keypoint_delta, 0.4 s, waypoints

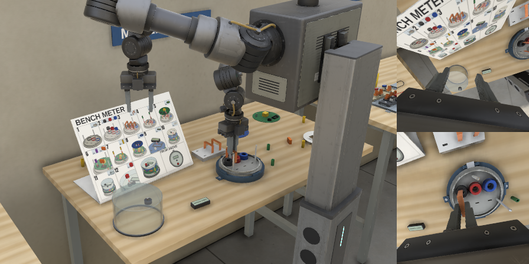R 135 791 1493, 0 100 0, 79 0 61, 11. L -185 575 1371, 0 100 0, 100 0 4, 60. Base. Camera 893, 0 43 90, 100 -1 0

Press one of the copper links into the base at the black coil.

R506516494508500506491500493 L500500501 B500500500
